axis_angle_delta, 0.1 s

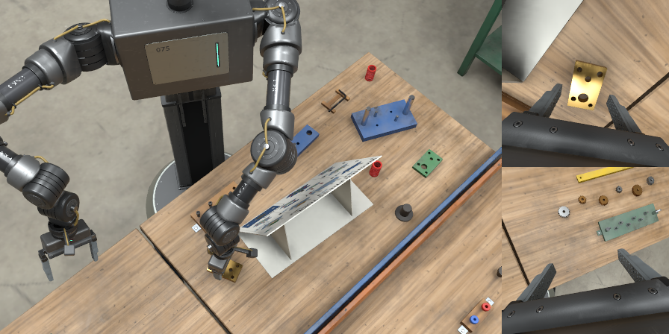R 560 -392 271, 40 -11 -91, 35 -90 26, 110. L 557 2 48, 0 0 -100, 82 -57 0, 80. Base. Camera 1122 -52 1679, -47 11 -88, 21 98 1

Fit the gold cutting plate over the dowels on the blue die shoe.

right position: 0.0 0.0 0.0
left position: 0.0 0.0 -0.9
base: 0.0 0.0 0.0
